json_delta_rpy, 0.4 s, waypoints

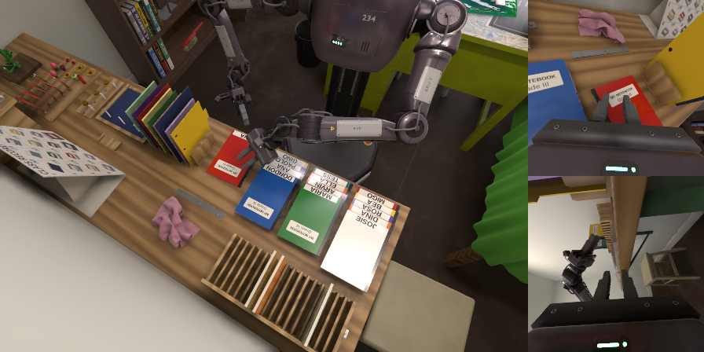R 342 -313 7, 78 63 0, 0 1 -100, 20. L 550 -215 85, 46 -60 -66, -59 -76 28, 24. Base. Camera 929 99 950, -37 -23 -90, -40 92 -8

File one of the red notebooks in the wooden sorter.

{"right": {"position": {"x": -0.2, "y": 0.5, "z": 0.3}}, "left": {"position": {"x": -43.1, "y": -66.6, "z": -18.0}, "rotation": {"roll": -0.8, "pitch": 6.1, "yaw": -6.5}}, "base": {"forward": -0.3, "left": -0.2, "turn_left": 0.0}}
